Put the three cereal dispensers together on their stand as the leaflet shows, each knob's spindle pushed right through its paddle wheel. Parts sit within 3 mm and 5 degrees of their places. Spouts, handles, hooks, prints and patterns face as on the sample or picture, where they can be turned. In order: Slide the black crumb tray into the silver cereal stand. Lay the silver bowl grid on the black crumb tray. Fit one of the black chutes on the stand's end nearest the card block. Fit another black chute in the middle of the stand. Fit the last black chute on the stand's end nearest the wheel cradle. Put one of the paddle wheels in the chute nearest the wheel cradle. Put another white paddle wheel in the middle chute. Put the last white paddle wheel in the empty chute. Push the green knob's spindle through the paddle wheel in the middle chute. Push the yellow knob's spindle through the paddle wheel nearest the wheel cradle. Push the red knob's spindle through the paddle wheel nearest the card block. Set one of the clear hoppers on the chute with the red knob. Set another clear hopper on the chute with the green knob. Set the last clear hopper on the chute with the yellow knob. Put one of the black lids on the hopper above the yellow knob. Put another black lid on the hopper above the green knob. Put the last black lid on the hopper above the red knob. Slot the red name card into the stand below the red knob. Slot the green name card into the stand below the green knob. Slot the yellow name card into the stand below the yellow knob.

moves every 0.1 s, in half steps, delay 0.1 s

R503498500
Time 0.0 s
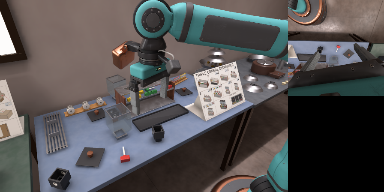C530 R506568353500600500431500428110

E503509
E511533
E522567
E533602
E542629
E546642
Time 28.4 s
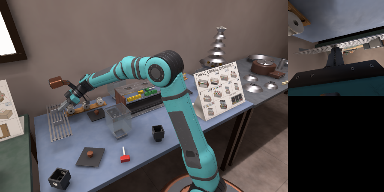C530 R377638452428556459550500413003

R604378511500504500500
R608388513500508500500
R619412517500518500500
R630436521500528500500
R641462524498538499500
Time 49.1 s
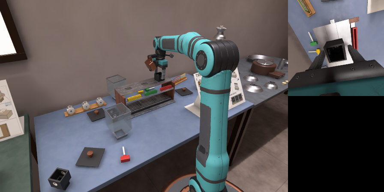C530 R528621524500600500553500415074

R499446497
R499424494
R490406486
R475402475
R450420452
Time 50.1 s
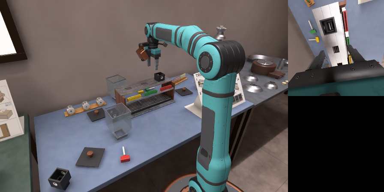C530 R512599510500600500553500415074

R379504388499496502500
R379506388
R381508389499496502500
R384512389500496500500
R390526394
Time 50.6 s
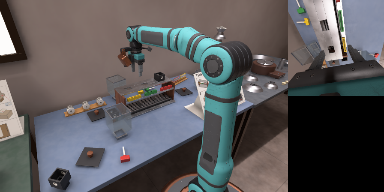C530 R487600487500600500555500416074

R397546405
R408578421499500502500
R421602435499502502500
R430624446499504502500
R437634451499506502500
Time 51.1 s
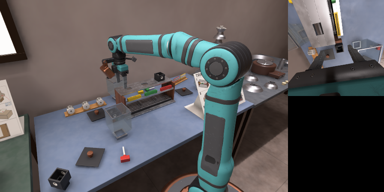C530 R466611469501600501556500417074

R442630454
R450618460499504502500
R461592468499504502500
R473564478
R485534486
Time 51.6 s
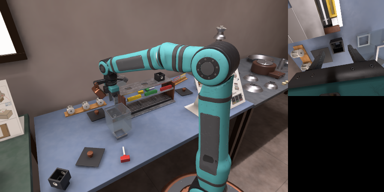C530 R454638460501600500553500415074

hold
hold
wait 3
R502498501
R503498502
hold
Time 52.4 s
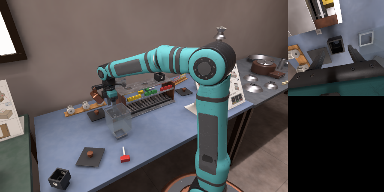C530 R452642458500600500552500415074

hold
hold
R501508498500498500500
R502520497502496501500
R502538497
R504546498502496501500
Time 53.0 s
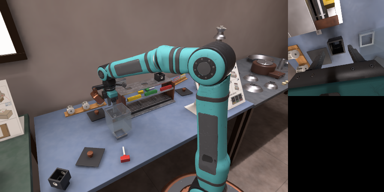C530 R452644458500600500553500415074

R503544499499496502500
R503534499
R501518498
R501506498500500500500
hold
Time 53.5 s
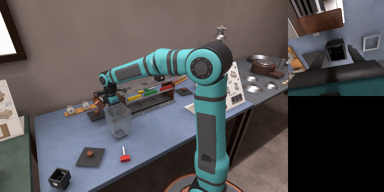C530 R452652458499600500555500416074

hold
R501498498500500500460
R501498498500500500460
R501498498500500500460
R503498499500500500490
